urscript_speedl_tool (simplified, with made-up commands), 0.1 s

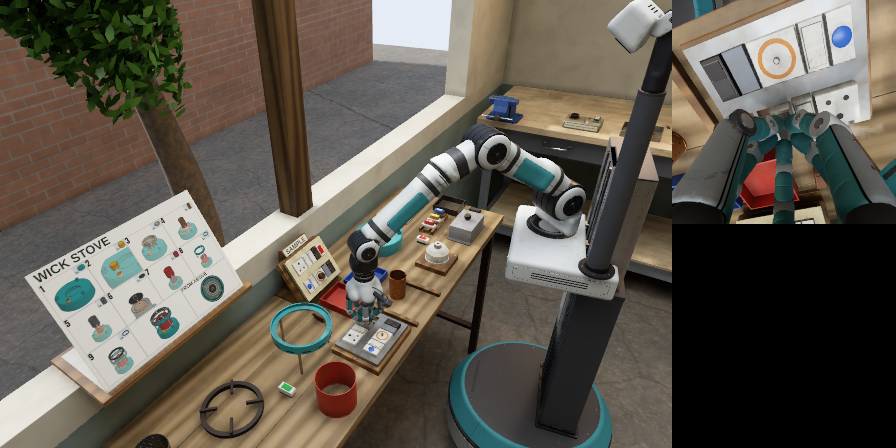R 34 980 1010, 0 100 0, -96 0 30, 14, tips 0 -15 147, 14 -5 147, 9 12 146, -9 12 147, -14 -4 147. Base. Camera 1056, -3 54 84, 100 5 0

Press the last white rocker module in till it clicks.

speedl(in_tool([-0.001, -0.004, 0.026, 0.00, 0.00, 0.00]), a=5)
rq_move(233)
set_thumb([0.000, 0.000, 0.000])
set_index([0.000, 0.000, 0.000])
set_middle([0.000, 0.000, 0.000])
set_ring([0.000, 0.000, 0.000])
set_little([0.000, 0.000, 0.000])
set_base([0.000, 0.000, 0.00])
